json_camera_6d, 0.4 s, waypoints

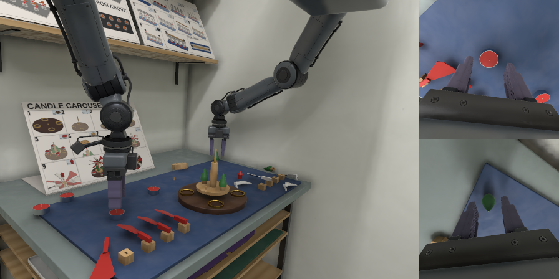R 35 61 1258, -7 98 19, 100 6 2, 42. L -231 146 681, -7 98 19, -16 -20 97, 55. Base. Camera 1203, 7 -98 -19
{"right": {"position": [0.035, 0.061, 1.258], "rotation": [-0.012, -0.190, 0.982, 0.998, 0.063, 0.024], "gripper": 0.042}, "left": {"position": [-0.231, 0.146, 0.681], "rotation": [-0.984, -0.036, -0.175, -0.164, -0.204, 0.965], "gripper": 0.055}, "base": [0.000, 0.000, 0.000]}

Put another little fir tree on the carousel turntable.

{"right": {"position": [0.033, 0.081, 1.263], "rotation": [-0.010, -0.193, 0.981, 0.998, 0.065, 0.023], "gripper": 0.042}, "left": {"position": [-0.232, 0.146, 0.681], "rotation": [-0.984, -0.035, -0.175, -0.164, -0.204, 0.965], "gripper": 0.055}, "base": [0.000, 0.000, 0.000]}
